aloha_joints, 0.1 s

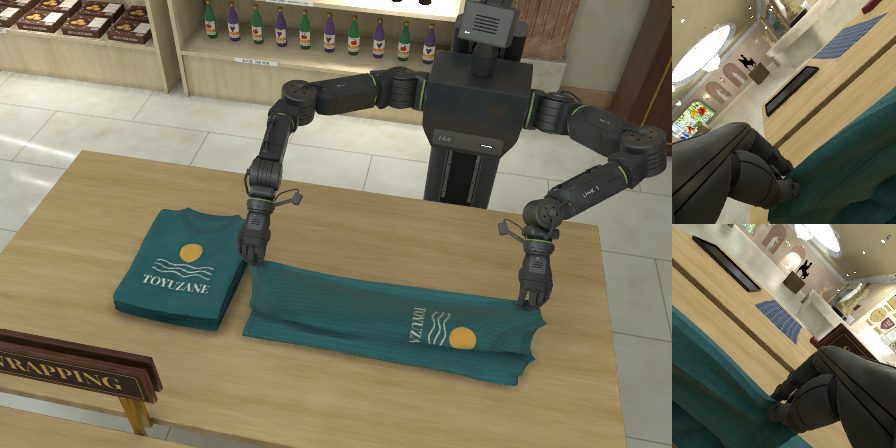R joints 101 55 -103 65 91 -40 8, 693 -406 973, 21 1 -98, 97 7 21, 0, tips 13 32 105, 18 43 106, 2 41 105, -11 38 102, -23 40 92. L joints 114 40 -118 96 58 -54 76, 648 187 973, 21 2 -98, -97 -8 -21, 0, tips 13 -31 105, 18 -44 106, 1 -42 106, -11 -38 102, -23 -40 92. Torso joints 634. Base. Camera 1558 6 2055, -68 -18 -71, -27 96 1
[1.992, 0.703, -2.057, 1.678, 1.016, -0.949, 1.324, 0.00, 0.013, -0.031, 0.105, 0.018, -0.044, 0.106, 0.001, -0.042, 0.106, -0.011, -0.038, 0.102, -0.023, -0.040, 0.092, 1.771, 0.959, -1.803, 1.136, 1.591, -0.699, 0.141, 0.00, 0.013, 0.032, 0.105, 0.018, 0.043, 0.106, 0.002, 0.041, 0.105, -0.011, 0.038, 0.102, -0.023, 0.040, 0.092, 0.634, 0.000, 0.000, 0.000]

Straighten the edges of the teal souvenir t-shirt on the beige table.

[1.969, 0.731, -2.066, 1.754, 0.945, -0.965, 1.395, 0.00, 0.018, -0.069, 0.083, 0.015, -0.022, 0.096, 0.004, -0.032, 0.099, -0.011, -0.039, 0.102, -0.023, -0.041, 0.092, 1.755, 1.019, -1.822, 1.230, 1.539, -0.664, 0.200, 0.00, 0.018, 0.068, 0.084, 0.015, 0.020, 0.094, 0.004, 0.031, 0.100, -0.011, 0.038, 0.102, -0.023, 0.041, 0.092, 0.634, 0.000, 0.000, 0.000]
